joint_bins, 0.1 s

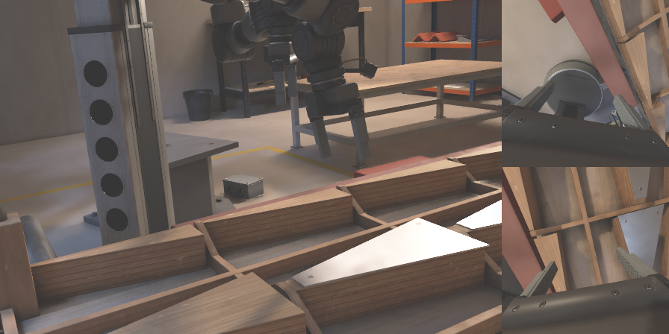R joints 46 35 -78 91 -67 -45 89, 468 -252 647, 20 -6 -98, 68 -71 18, 110. L joints 5 -5 -50 106 2 -113 49, 315 -25 721, 0 0 -100, 0 -100 0, 110. Torso joints 721. Camera 594 -1232 900, -29 92 -27, 96 28 -7

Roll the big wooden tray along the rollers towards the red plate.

done
